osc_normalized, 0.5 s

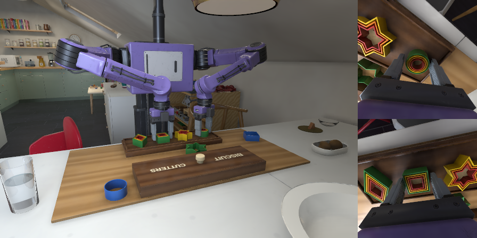R 346 -82 52, 0 0 -100, 1 100 0, 63. L 349 116 50, 0 0 -100, -37 93 0, 62. Base. Camera 1150 -332 366, -89 36 -27, 37 93 1

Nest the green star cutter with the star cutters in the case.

[0.033, 0.023, 0.197, -0.002, 0.004, -0.030, -0.33, 0.035, 0.088, 0.229, 0.002, 0.005, 0.071, -0.33, 0.000, 0.000, 0.000]
